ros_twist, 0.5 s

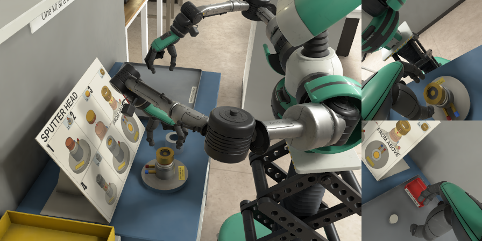R 495 -249 1011, 0 0 -100, 96 26 0, 50, tips 15 14 124, 23 79 125, 6 79 125, -10 40 66, -22 39 60. L 460 136 978, 0 -2 -100, 100 2 0, 59, tips 15 -10 125, 24 -84 126, 6 -84 126, -10 -40 66, -21 -39 59. Base. Camera 417 956 1643, 0 -81 -58, -100 -3 3

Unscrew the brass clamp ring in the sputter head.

right_twist: {linear: {x: 0.000, y: 0.000, z: 0.000}, angular: {x: 0.00, y: 0.00, z: 0.00}}
right_gripper: {position: 0.050}
right_thumb: {thumb_x: 0.000, thumb_y: 0.000, thumb_z: 0.000}
right_index: {index_x: 0.000, index_y: 0.000, index_z: 0.000}
right_middle: {middle_x: 0.000, middle_y: 0.000, middle_z: 0.000}
right_ring: {ring_x: 0.000, ring_y: 0.000, ring_z: 0.000}
right_little: {little_x: 0.000, little_y: 0.000, little_z: 0.000}
left_twist: {linear: {x: 0.001, y: 0.006, z: -0.002}, angular: {x: 0.00, y: 0.00, z: -0.07}}
left_gripper: {position: 0.058}
left_thumb: {thumb_x: 0.000, thumb_y: 0.000, thumb_z: 0.000}
left_index: {index_x: 0.000, index_y: 0.000, index_z: 0.000}
left_middle: {middle_x: 0.000, middle_y: 0.002, middle_z: 0.000}
left_ring: {ring_x: 0.000, ring_y: 0.000, ring_z: 0.000}
left_little: {little_x: 0.000, little_y: 0.000, little_z: 0.000}
cmd_vel: {linear: {x: 0.000, y: 0.000}, angular: {z: 0.000}}
